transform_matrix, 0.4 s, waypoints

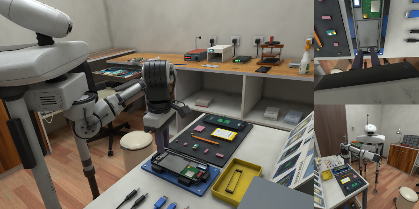R 551 -186 58, 0 0 -100, -41 -91 0, 21. Base. Camera 601 -732 419, -9 92 -38, 99 7 -9
matrix: 0.914 -0.406 0.000 0.551 -0.406 -0.914 -0.001 -0.186 0.000 0.001 -1.000 0.058; gripper: 0.021
base: 0.000 0.000 0.000

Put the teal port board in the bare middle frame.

matrix: 0.989 0.147 -0.001 0.593 0.147 -0.989 -0.001 -0.163 -0.001 0.000 -1.000 0.060
